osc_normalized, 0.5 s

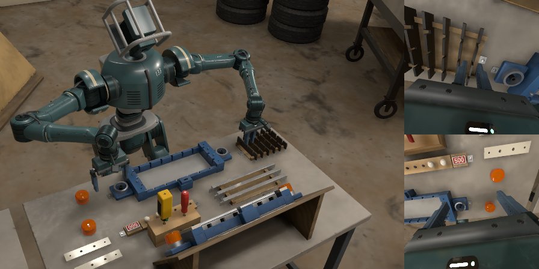R 401 -316 202, 0 1 -100, 0 -100 -1, 110. L 383 400 68, 0 0 -100, -9 -100 0, 22. Base. Camera 1432 -777 1296, -60 51 -61, 60 80 7

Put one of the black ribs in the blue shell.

[0.000, 0.000, 0.000, 0.000, 0.000, 0.000, -1.00, 0.000, -0.010, -0.054, 0.000, 0.000, 0.000, 0.60, 0.000, 0.000, 0.000]
